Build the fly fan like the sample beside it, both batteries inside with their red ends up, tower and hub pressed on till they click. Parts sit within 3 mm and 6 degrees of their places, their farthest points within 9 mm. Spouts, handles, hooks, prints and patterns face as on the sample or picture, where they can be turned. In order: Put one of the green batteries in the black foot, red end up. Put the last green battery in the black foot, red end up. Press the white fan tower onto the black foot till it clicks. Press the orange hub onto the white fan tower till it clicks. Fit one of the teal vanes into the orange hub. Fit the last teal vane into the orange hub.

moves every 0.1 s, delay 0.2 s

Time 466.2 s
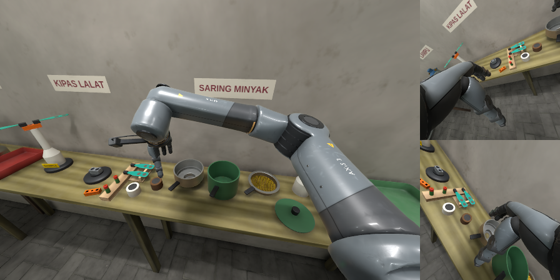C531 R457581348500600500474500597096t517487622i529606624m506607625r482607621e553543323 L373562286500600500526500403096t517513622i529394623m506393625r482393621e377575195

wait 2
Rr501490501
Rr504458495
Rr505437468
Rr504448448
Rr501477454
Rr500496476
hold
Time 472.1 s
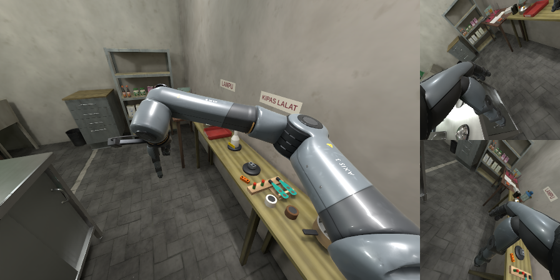C531 R457581348500600500474500597096t517487622i529606623m506607625r487540566e554543323 L373562285500600501526501403096t517513622i529394623m506393625r482393621e377575196

B509500500
B519500499
B528500499
B537500499
B545500500
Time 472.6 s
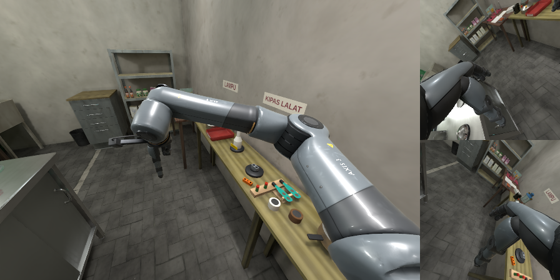C531 R457581348499600501474499597096t517487622i529606623m506607625r487540566e553543323 L373562286500600501526501403096t517513622i529394623m506393625r482393621e377575195

B551500500
B556500500
B561500499
B564500499
B566500499
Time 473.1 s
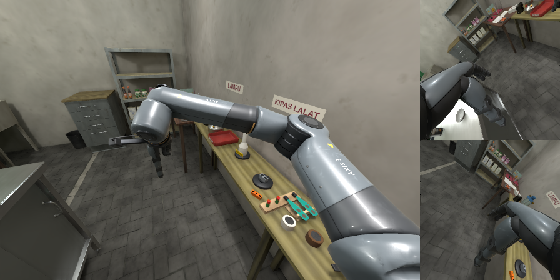C531 R457581348500600500474500597096t517487622i529606623m506607625r487540566e554543320 L373562286500600501526501403096t517513622i529394623m506393625r482393621e378575192

B566500500
B565500500
B562500500
B558500500
B554500500
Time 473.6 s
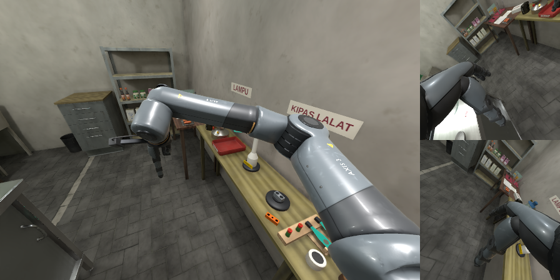C531 R457581348500600500474500597096t517487622i529606623m506607625r487540566e554543319 L373562286500600500526500403096t517513622i529394623m506393625r482393621e378575191

B547500500
B540500499
B532500499
B523500500
B514500500
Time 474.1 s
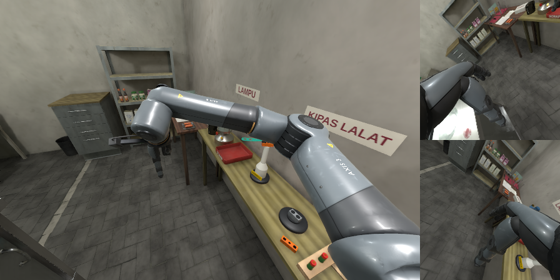C531 R457581348500600500474500597096t517487622i529606623m506607625r487540566e554543320 L373562286500600500526500403096t517513622i529394623m506393625r482393621e378575192

hold
B500500495
B499500487
B500500477
R502501502 B500500468
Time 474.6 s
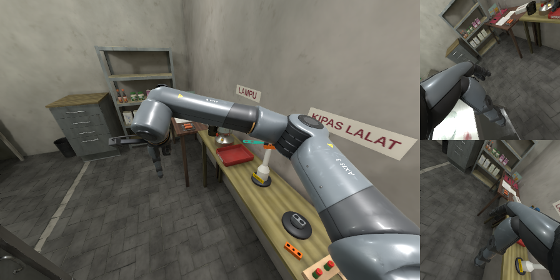C531 R457581348500600500474500597096t517487622i529606623m506607625r487540566e553543324 L373562286500600500526500403096t517513622i529394623m506393625r482393621e378575195

L501500504 B500500460
B500500453
L502499500 B500500446
B500500440
B500500435
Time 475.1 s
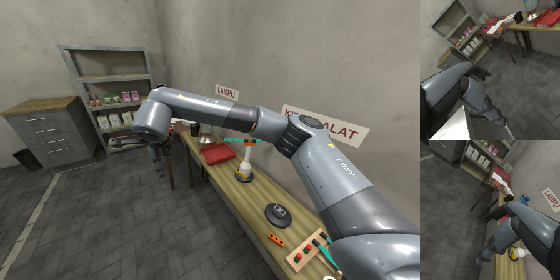C531 R457581348500600500474500597096t517487622i529606623m506607625r487540566e551543324 L373562286500600500526500403096t517513622i529394623m506393625r482393621e378575192

R501500501 B500500430
B500500426
L501500501 B500500422
B500500419
R502499499 B500500418
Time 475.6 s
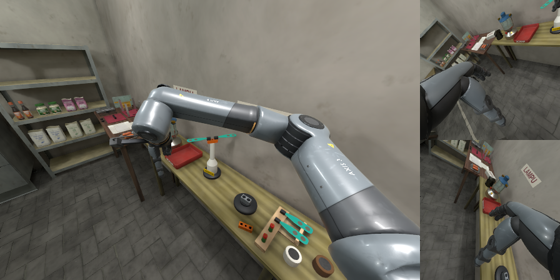C531 R458581348500600500474500597096t517487622i529606623m506607625r487540566e550543324 L373562286500600500526500403096t517513622i529394623m506393625r482393621e378575191

B500500418
B500500419
B500500421
B500500423
B500500427
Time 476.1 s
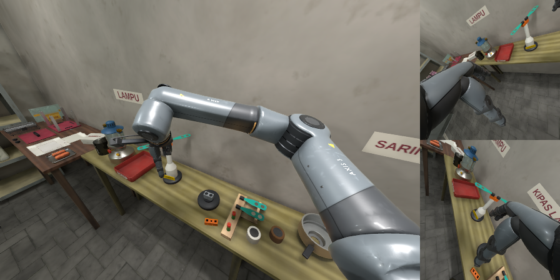C531 R458581348500600500474500597096t517487622i529606623m506607625r487540566e550543325 L373562286500600500526500403096t517513622i529394623m506393625r482393621e378574191

B500500431
B500500437
R499500499 B500500443
B500500449
L499500499 B500500456
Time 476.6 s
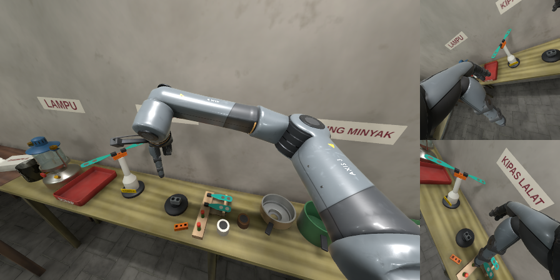C531 R458581348500600500474500597096t517487622i529606623m506607625r487540566e551543324 L373562286500600500526500403096t517513622i529394623m506393625r482393621e377574192

B500500464
B500500473
R499500499 L500500498 B500500482
L499500498 B500500490
R498499499
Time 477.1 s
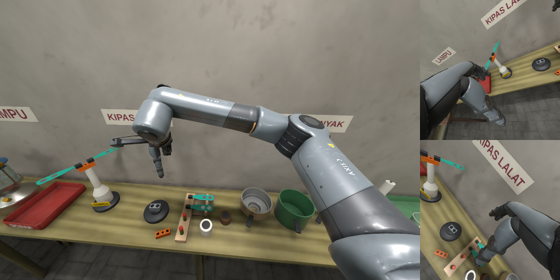C531 R457581348500600500474500597096t517487622i529606623m506607625r487540566e552543323 L373562286500600500526500403096t517513622i529394623m506393625r482393621e377574194

L499500499
hold
hold
hold
R502509498t500505501i500496501m500495500
R504519495t500510502i499490501m500489500
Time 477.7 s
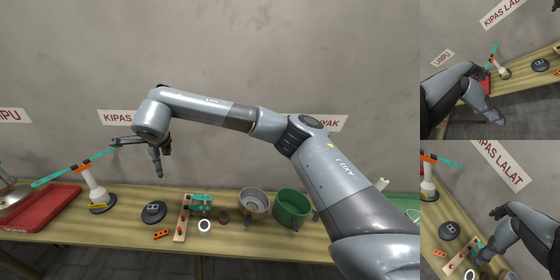C531 R457581348500600500474500597096t517487622i529606623m506607625r487540566e553543323 L373562286500600500526500403096t517513622i529394623m506393625r482393621e377575195

R507532490501500500500t500514502i499489501m500488500
R509541487t500512501i499488500m500488500
R511547484501499501500i499489500m500488500
R512549483502499501500i499489500m500488500
R512550483502500501500t500503498i499489500m500488500
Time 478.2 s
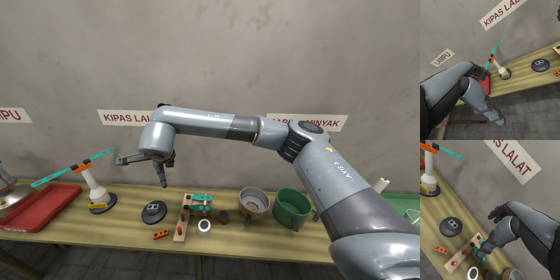C531 R460594344500600501474499597077t517500625i528593625m506594625r487540566e556548324 L373562286500600500526500403096t517513622i529394623m506393625r482393621e377575195

R511550483502500501500t500508499i499489500m500488500
R510551485502499500500t500510500i499494500m500495500
R508552488502499500500t500512500i500495500m500495500
R506551491502500501500t500501500i500499500m500499500e499528498
R504550493t500506499i500494499m500494499r500500499
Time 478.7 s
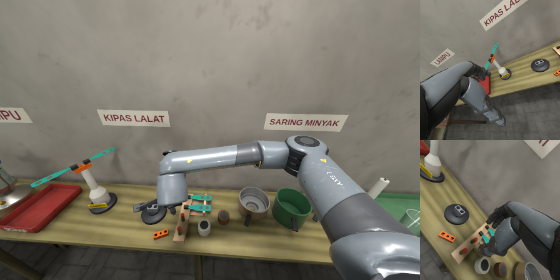C531 R466622335498600505473495596050t517510624i526577625m506576625r487540566e560559324 L373562286500600500526500403096t517513622i529394623m506393625r482393621e377575195

R503544495501500500500t500501500i500498500m500498500r500500501
R502536498t500505500
R500525499i500499500m500499500r500500501
R500515499t501513498i499493499m500494498r500500498
R500507500t500502500i500501500m500501500r500500499
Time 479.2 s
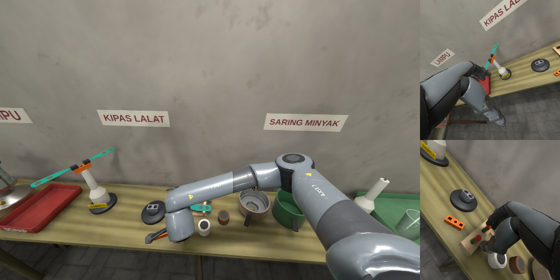C531 R468648332498600507473492596039t517517623i526573625m506573624r487540567e558572323 L373562286500600500526500403096t517513622i529394623m506393625r482393621e377575195

Ri500502500
Rt499496501m500504501r500500501
hold
hold
R499504500t500506500i500496500m500495500
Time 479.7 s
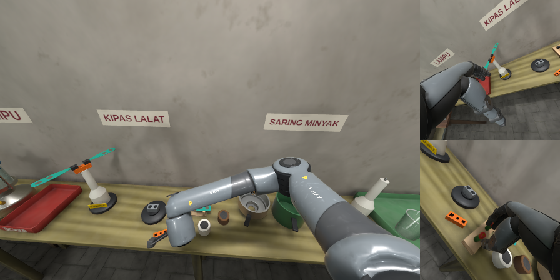C531 R468652332498600507473492596035t517521624i526572624m506573624r487540566e558574322 L373562286500600500526500403096t517513622i529394623m506393625r482393621e377575195

R499509501
R499514501500499500500t500506500i500496500m500495500
R499516500t500501500i500501500m500499500
R499513500t500505499i500498500m500498500r500500499
R500509500t500501500m500498500r500501500
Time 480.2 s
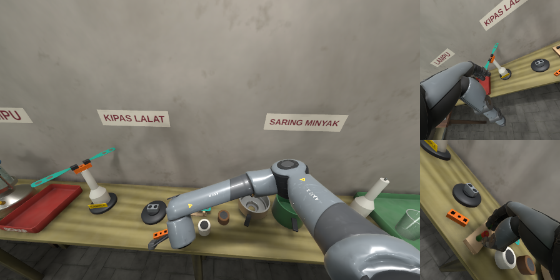C531 R467657333498600507472492596025t517527624i525569624m506568624r487540567e557576322 L373562286500600500526500403096t517513622i529394623m506393625r482393621e377575195

Rt500503500i500498500r500500499
Rt501509498i500496499m500495499r500500498
Rt500499500i500499500m500499500r500500501
Rm500501500r500500501
hold
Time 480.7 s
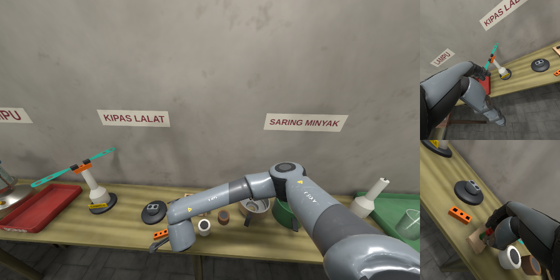C531 R467660332498600507472492596015t517533623i525566624m506564624r487540565e556578321 L373562286500600500526500403096t517513622i529394623m506393625r482393621e377575195

hold
R500500500
Rt500503500i500498500m500497500
R500501500t500504500i500496500m500496500
Rt500504500m500496500
Rt500504500i500496500m500496500
Rt500504500i500496500m500496500
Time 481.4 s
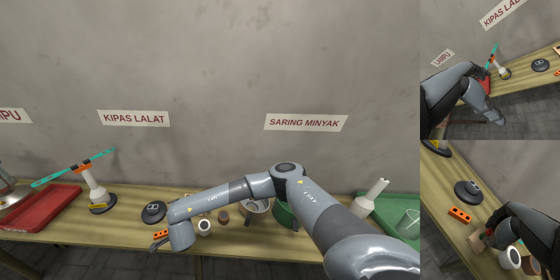C531 R467660333498600508472492596018t517530623i525564624m506564624r487540567e556578321 L373562286500600500526500403096t517513622i529394623m506393625r482393621e377575195

Ri500496500m500496500
Rt500499500i500501500m500495500
Rt500505498i500498499m500499499
R500498500t501512496i500495498m500497498r500500497
R500493500t501514495i499494498m500496497
